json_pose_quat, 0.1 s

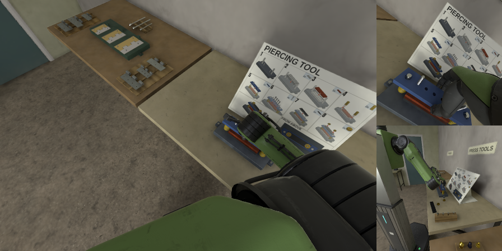R 331 -371 95, 0 0 -100, 43 -90 0, 42, tips 16 18 124, 24 75 125, 7 75 125, -10 43 56. Base. Camera 114 -27 704, 48 -19 -86, -37 -93 0
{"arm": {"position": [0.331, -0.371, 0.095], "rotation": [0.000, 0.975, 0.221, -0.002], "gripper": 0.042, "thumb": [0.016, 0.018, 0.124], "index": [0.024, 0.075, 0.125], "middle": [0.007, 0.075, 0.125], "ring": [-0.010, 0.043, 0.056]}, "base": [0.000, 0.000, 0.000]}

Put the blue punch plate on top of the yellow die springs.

{"arm": {"position": [0.331, -0.369, 0.090], "rotation": [0.000, 0.975, 0.221, -0.001], "gripper": 0.027, "thumb": [0.020, 0.059, 0.109], "index": [0.022, 0.053, 0.120], "middle": [0.005, 0.055, 0.118]}}
